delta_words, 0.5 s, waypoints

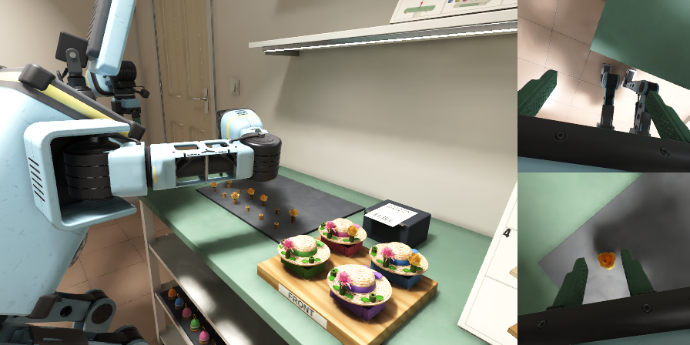R -109 336 1050, -8 93 35, 98 1 20, 42. L -453 202 1071, 0 100 0, 73 0 -69, 110. Base. Camera 407, 0 31 95, 100 0 0

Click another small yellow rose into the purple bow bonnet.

R right 2 down 29 away 1 tipaway 0 L right 0 B500500500
